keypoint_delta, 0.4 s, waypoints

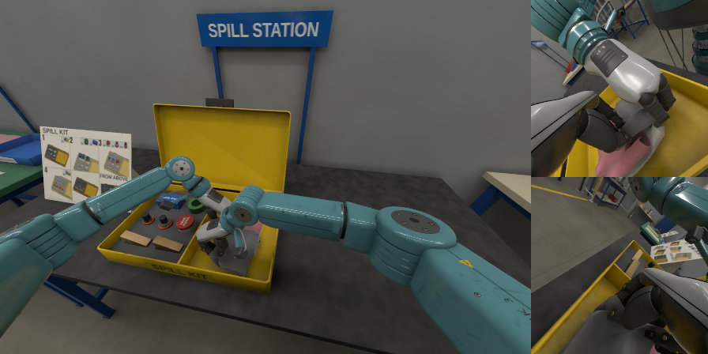R -141 475 276, 0 100 0, -98 0 18, 0, tips 16 35 124, 22 51 124, 5 49 126. L -128 460 353, 0 100 0, -98 0 18, 0, tips 16 -35 125, 20 -50 125, 3 -46 125. Base. Camera 530, 0 60 80, 100 0 0

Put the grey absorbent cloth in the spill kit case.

R496497501499500498499500498t500500497i500509500m499514500 L496496501496500504504500502t499499498i500490500m501485500 B500500500
